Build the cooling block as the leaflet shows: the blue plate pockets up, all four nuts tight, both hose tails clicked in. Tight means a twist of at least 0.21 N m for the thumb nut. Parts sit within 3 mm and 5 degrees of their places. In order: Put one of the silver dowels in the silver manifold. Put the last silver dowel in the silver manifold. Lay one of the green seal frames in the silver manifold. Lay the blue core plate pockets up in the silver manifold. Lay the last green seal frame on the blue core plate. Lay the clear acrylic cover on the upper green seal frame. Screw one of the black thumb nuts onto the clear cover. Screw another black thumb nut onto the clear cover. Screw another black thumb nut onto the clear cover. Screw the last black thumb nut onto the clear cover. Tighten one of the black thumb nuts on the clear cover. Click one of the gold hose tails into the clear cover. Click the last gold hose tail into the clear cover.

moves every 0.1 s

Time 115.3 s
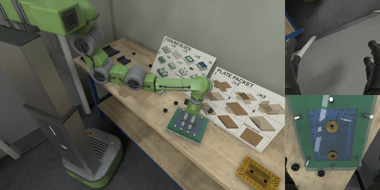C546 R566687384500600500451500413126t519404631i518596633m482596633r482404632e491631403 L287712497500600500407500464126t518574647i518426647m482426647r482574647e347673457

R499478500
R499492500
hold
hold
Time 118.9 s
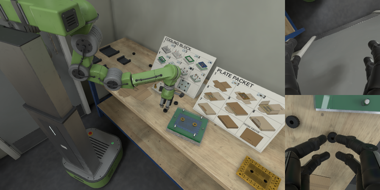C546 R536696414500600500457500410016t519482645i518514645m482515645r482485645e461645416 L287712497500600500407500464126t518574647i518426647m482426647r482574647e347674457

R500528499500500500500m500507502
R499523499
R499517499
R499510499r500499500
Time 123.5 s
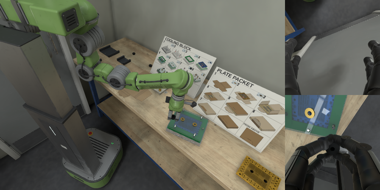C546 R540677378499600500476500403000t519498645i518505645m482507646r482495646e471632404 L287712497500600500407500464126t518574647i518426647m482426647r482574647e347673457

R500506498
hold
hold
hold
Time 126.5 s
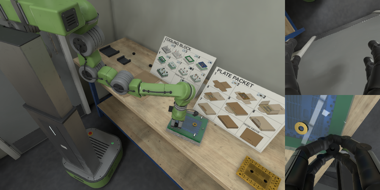C546 R545691376500600500475500403000t519498645i518505645m482507646r482495646e474639403 L287712497500600500407500464126t518574647i518426647m482426647r482574647e347673457

R500503500
hold
hold
R500501500t499512493i500482490m500480489r500522488
Rt499513493i500480489m500477488r500524487
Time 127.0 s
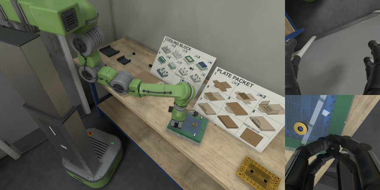C546 R545692376500600500475500403000t519498645i518505645m482507646r482495646e474639403 L286712497500600500407500464126t518574647i518426647m482426647r482574647e347673457

R500502499500512500500t499513492m500477487r500524486
R500501499500532500500i500479489m500480489
R500501499500546500500t499514492r500522487
R501502499500551500500
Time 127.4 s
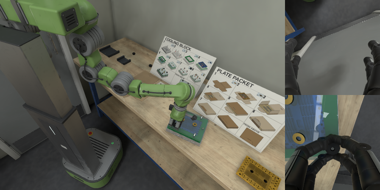C546 R545692376500600501439501421000t520498645i518504645m482504645r482498645e474641403 L286712497500600500407500464126t518574647i518426647m482426647r482574647e347673457

R500502499500552500500
R500502499500552500500
R500502499500552500500i500479488
R500502499500552501500
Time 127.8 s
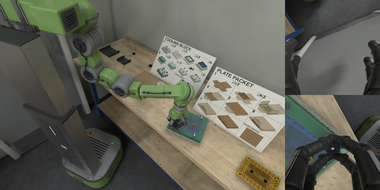C546 R546692376501600500401501488000t520498645i518504645m482504645r482499645e475645403 L286712497500600500407500464126t518574647i518426647m482426647r482574647e347673457

R500503499500552501500
R500503499500551500500
R500503499500552500500
R500503500500552500500
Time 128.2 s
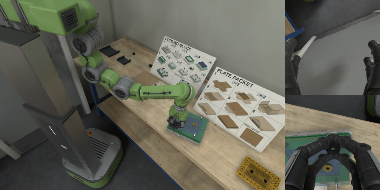C546 R546692376501600500422501562000t520499645i518504645m482505645r482499645e476649402 L286712497500600500407500464126t518574647i518426647m482426647r482574647e347673457

R500503500500551501500
R500504500500551501500
R500505500500552500500
R500505500501552500500
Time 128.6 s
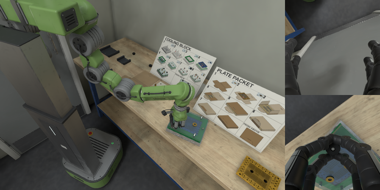C546 R545692376500600499488501599000t520499645i518504645m482505645r482499645e477652402 L286712497500600500407500464126t518574647i518426647m482426647r482574647e347673457

R500505500501551500500
R500505500500551501500
R500505500500552501500
R500505500500552500500i500480489
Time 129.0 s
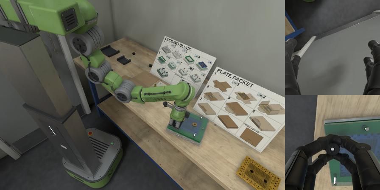C546 R545692376500600499562500579000t520497645i518503644m482505645r482498645e477654402 L286713497500600500407500464126t518574647i518426647m482426647r482574647e347673457

R500506500501552500500
R500506499501552500500
R500506499501551501500
R500506500501551501500
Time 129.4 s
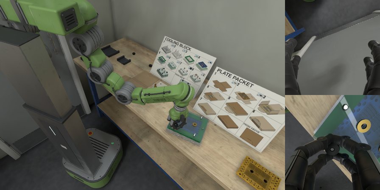C546 R546692376501600500599499512000t520496646i518503644m482504645r482498645e478657401 L286713497500600500407500464126t518574647i518426647m482426647r482574647e347673457

R500506500500552501500
R500506500500552501500
R499507500501552500500
R499507500501551500500
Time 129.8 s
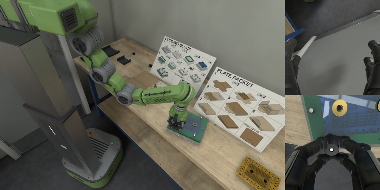C546 R546693376501600500578499438000t520496646i518502643m482503644r482497646e479659401 L286713497500600500407500464126t518574647i518426647m482426647r482574647e347673457

R499506500501540501500
R500506501501519501500
R500506501500505501500
Rr500524486
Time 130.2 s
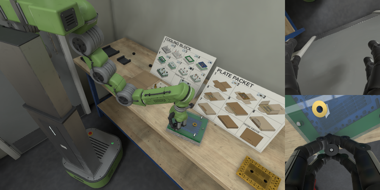C546 R546693376500600500551500414000t520495647i518502643m482503644r482497646e479659401 L286713497500600500407500464126t518574647i518426647m482426647r482574647e347673457

hold
R501501500t499515491i500485492m500484491r500521488
R500499501t499504496i500497498m500496497r500507495
R500499501500487500500t499492499i500511502m500510501r500492499e496492501 Le500500500
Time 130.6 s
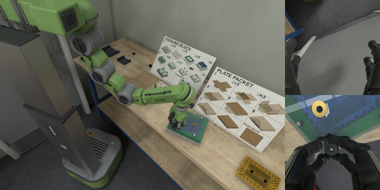C546 R546693376500600500551500414000t520495646i518502643m482503644r482497646e479658401 L286712497500600500407500464126t518574647i518426647m482426647r482574647e347674457

R500499501501465500500t499487501i500516504m500515503r500485501e495486502 Le501500500
R499498501501450500500t499486502i500519504m500516504r500484502
R499499501500446499500t499489502i500517504m500513503r500485502e496488502 Le500500499
R500500501500446499500t499497501i500506501m500504501r500494501
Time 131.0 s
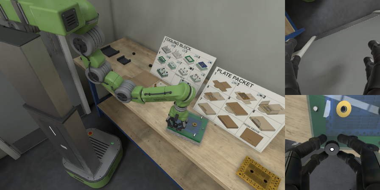C546 R546692376500600500593500463021t519481647i518519647m482518647r482482647e477652402 L287712497500600500407500464126t518574647i518426647m482426647r482574647e347673457

R500500500500446500500t499500500i500499500r500499500
R499499499500446500500t500502499r500503499
R499499500500446500500
R499500500500446500500r500502500
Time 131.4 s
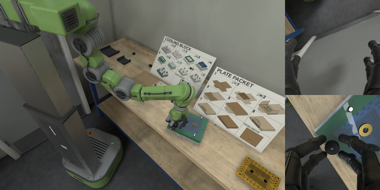C546 R546692376499600500590500543021t518482646i518519647m482519647r482481646e476649402 L287712497500600500407500464126t518574647i518426647m482426647r482574647e347673457

R500500500500446500500
R499500500500446500500
R499499500500446500500
R499499500500446500500
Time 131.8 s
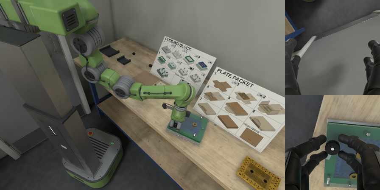C546 R546692376499600500529500596020t518482646i518518647m482519647r482482647e476646402 L287712497500600500407500464126t518574647i518426647m482426647r482574647e347673457

R500500500500446500500
R500500500500446500500
R499500500500446499500
R499499500500446499500
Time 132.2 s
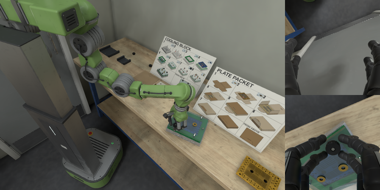C546 R546693376500600500449500586020t518482646i518518647m482519647r482482647e475643403 L287712497500600500407500464126t518574647i518426647m482426647r482574647e347673457

R499499500500446500500
R499500500500446500500
R500500500500446500500
R500499500500446500500
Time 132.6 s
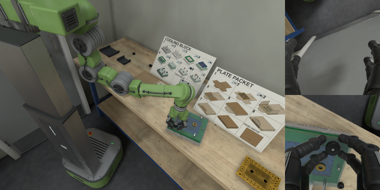C546 R546693376500600500402500520020t518482646i518518647m482519647r482482647e474640403 L287712497500600500407500464126t518574647i518426647m482426647r482574647e347673457

R499499500500446500500
R499500500500446500500
R499500500500446499500
R500499499500446499500
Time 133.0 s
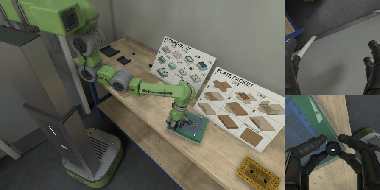C546 R546693376500600500419500441020t518482646i518518647m482518647r482482647e474636403 L287712497500600500407500464126t518574647i518426647m482426647r482574647e347673457

R500499500500447500500
R499500500500459500500
R499500500500480500500
hold
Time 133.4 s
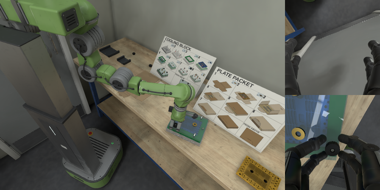C546 R546693376500600500464500407020t518482646i518518647m482518647r482482647e474634403 L287712497500600500407500464126t518574647i518426647m482426647r482574647e347673457

hold
hold
R499497499t500504501i500494500m500494500r500505500
R499496499
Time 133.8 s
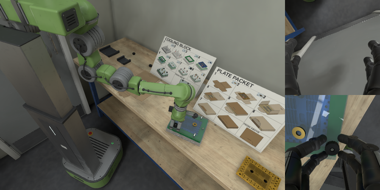C546 R546692376500600500465500406016t518484647i518516647m482516647r482484647e474634403 L287712497500600500407500464126t518574647i518426647m482426647r482574647e347673457

Rt500504501i500494500m500494500r500505500
R499499500500504500500t500506500i500494500m500494500r500506500
R499499500500523500500t500506500i500494500m500494500r500506500
R499500500500543500500t500507499i500494499m500494499r500506499e500503500
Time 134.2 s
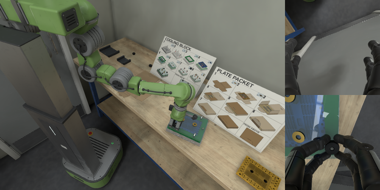C546 R545692376500600500443500418003t518490647i518509647m482510647r482490647e474634403 L287712497500600500407500464126t518574647i518426647m482426647r482574647e347673457

R500499500500551500500t500506499i500494499m500493499r500500499
R500499499500553500500t500505498i500494497m500493497r500506497
R500500499500553500500t500510495i500485493m500485492r500515493
R500499500500554500500t500515491i500478487m500477487r500524488
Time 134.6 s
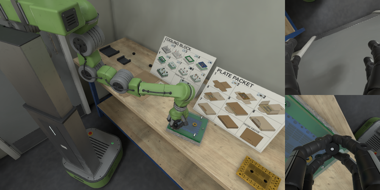C546 R545692376500600500401500484000t519493646i518506646m482507646r482493646e474637403 L287712497500600500407500464126t518574647i518426647m482426647r482574647e347673457

R500499499499553500500t500516491i500477487m500476487r500523488
R500499499499553500500m500477487r500522488
R500498499500554500500
R500498499500553499500m500481489
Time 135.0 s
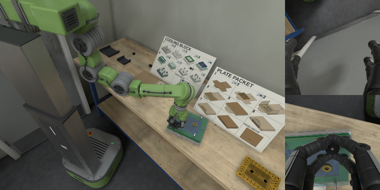C546 R545692376500600500421500561000t520497644i518504645m482503644r482497645e474641403 L287712497500600500407500464126t518574647i518426647m482426647r482574647e347673457

R500498499500553500500i500479488
R500498499500553500500t499512494
R500498499500554500500
R500498499500554500500
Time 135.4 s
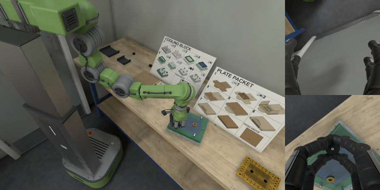C546 R545692376500600500491500600000t520498644i518504646m482503645r482497644e475645403 L287712497500600500407500464126t518574647i518426647m482426647r482574647e347673457

R500498499500553500500i500478487m500480488
R500498499500550500500t499512493r500519489
R500498499500538500500
R500498499500525500500
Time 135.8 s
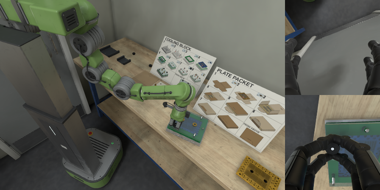C546 R546692376499600500553500585000t520498644i518504646m482503645r482497645e476648402 L287712497500600500407500464126t518574647i518426647m482426647r482574647e347673457

R499498499500519499500
R499498499500518499500
R500499499500517500500t499510495i500481490m500483491r500517491
R499498499500517500500t499511494i500479488m500481490r500519489e501499500
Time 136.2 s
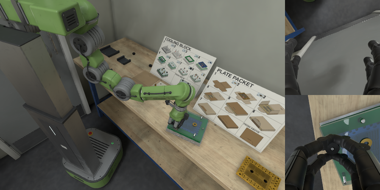C546 R546692376500600500574500567000t520498644i518504646m482502645r482496645e476650402 L287712497500600500407500464126t518574647i518426647m482426647r482574647e347673457

R499498499500517500500t499512494i500478487m500480489r500520488
R500499499500517500500i500477486
R500499499500518500500t499511494i500479488m500482489r500518490
R499499499500518500500t498513493i500477486m500480487r500521488
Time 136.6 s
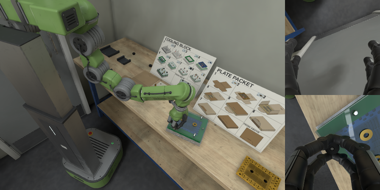C546 R546692376500600500590500545000t520498645i518504646m482502645r482496645e476650402 L287712497500600500407500464126t518574647i518426647m482426647r482574647e347673457

R499499499499517500500m500480488
R499499499500520500500t498511494i500479488m500482490r500519489
R499499499500533500500t499513493i500477486m500480488r500521487
R499499499500546500500
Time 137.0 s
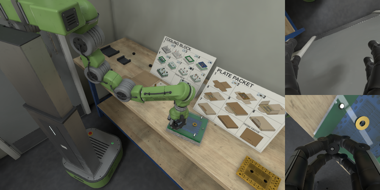C546 R546692376500600500600500503000t520498645i518504646m482502645r482496645e477652402 L287712497500600500407500464126t518574647i518426647m482426647r482574647e347673457

R499499499500552500500r500521488
R499499499500553500500e502503499
R499499499500553500500
R499499500500549500500i500477487
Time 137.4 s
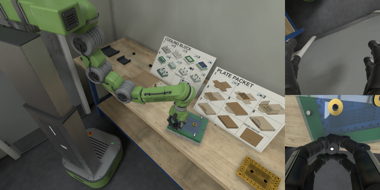C546 R546692376500600500572501430000t520498645i518504646m482501644r482495646e477654402 L287712497500600500407500464126t518574647i518426647m482426647r482574647e347673457

R499499500500530500500
R499499500500511500500
Rt498511494i500480488m500484491r500519489
Rt498509496i500482490m500486493r500517491
Rt499508496i500483491m500487494r500516492
R500498500t499502498i500490494m500494496r500509495
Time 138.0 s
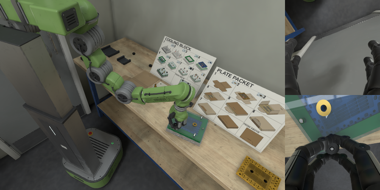C546 R545692376500600500558500418000t520498645i518504646m482501645r482495646e478655401 L287712497500600500407500464126t518574647i518426647m482426647r482574647e347673457

R500498500500496500500t499492500i500504498m500507500r500497499
R499498500500477500500t499485502i500513501m500516502r500488501e498493501 Le500501500
R499498500500456500500t499484502i500515501m500518502r500486501
R499498500500447500500t499485502i500515502m500518503r500486501
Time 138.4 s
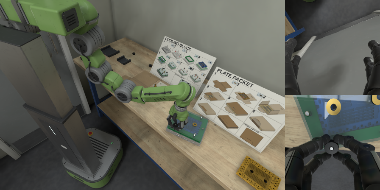C546 R546692376499600500582501443011t519486646i518513646m482512646r482487646e477652402 L287712497500600500407500464126t518574647i518426647m482426647r482574647e347673457

R499500500500445500500t499494501i500508501m500508501r500493501
R499500500500445500500t500499500i500502500m500502500r500498500
R499500500500445500500t500502500i500499500m500498500r500501500
R500499500500446500500t500502500r500502500
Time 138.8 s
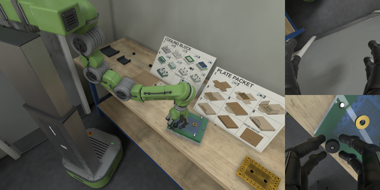C546 R545692376500600500597500523023t519480647i518519647m482520647r482480647e476650402 L287712497500600500407500464126t518574647i518426647m482426647r482574647e347673457

R500500500500446500500
R499500501500446500500i500499500
R499500500500446500500
R499499500500445500500
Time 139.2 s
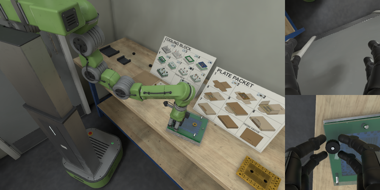C546 R546692376500600500548500587021t518482647i518518647m482518647r482482647e476647402 L287712497500600500407500464126t518574647i518426647m482426647r482574647e347673457

R499499500500445500500e498489501
R500499500500446500500
R499500500500446500500
R499500500500445500500
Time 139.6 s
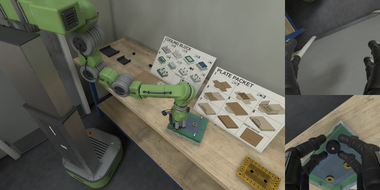C546 R545692376500600500467500595020t518482647i518518647m482518647r482482647e475643403 L287712497500600500407500464126t518574647i518426647m482426647r482574647e347673456

R500499500500446500500
R499500500500446500500
R499500500500446500500
R499499500500445500500
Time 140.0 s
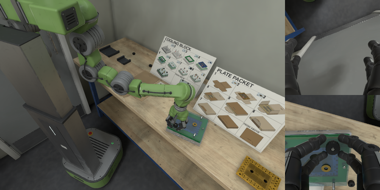C546 R545692376500600500408500540020t518482647i518518647m482518647r482482647e474639403 L287712497500600500407500464126t518574647i518426647m482426647r482574647e347673456

R500499500500445499500e498489501 Le500501500
R500499500500445499500
R499499500500445500500
R499499500500446500500
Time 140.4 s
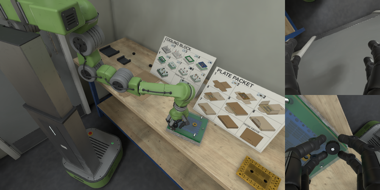C546 R546692376500600500409500458020t518482647i518518647m482518647r482482647e474635403 L287712497500600500407500464126t518574647i518426647m482426647r482574647e347673456

R499500500500446500500
R499500499500445500500
R500500500500449500500
R500499500500469500500
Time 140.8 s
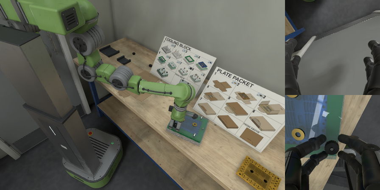C546 R546692376500600500468500405020t518482647i518518647m482518647r482482647e474632403 L287712497500600500407500464126t518574647i518426647m482426647r482574647e347673456

R499499500500489500500
hold
hold
Rt500503500i500497500m500497500r500503500
Rt500506500i500495500m500495500r500505500
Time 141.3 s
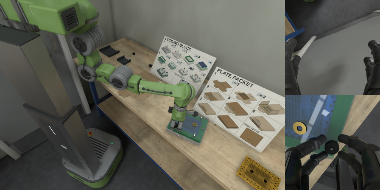C546 R545692376500600500477500403020t518482647i518518647m482518647r482482647e474631403 L287712497500600500407500464126t518574647i518426647m482426647r482574647e347673456

Ri500495500m500495500r500505500
Rt500506500i500495500m500495500r500505500
Rt500506500i500495500m500495500r500505500
Rt500505500i500495500m500495500r500505500
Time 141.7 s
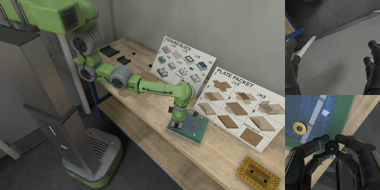C546 R545692376500600500477500403007t518489647i518512647m482512647r482488647e474631403 L287712497500600500407500464126t518574647i518426647m482426647r482574647e347673456

R500500500500504500500t500501500i500495500m500495500r500506500
R500500499500523500500i500495500m500495500r500506500
R499500499500544500500t500502499i500499499m500498499r500502499
R500500499500553499500t500510496i500491495m500489494r500511494
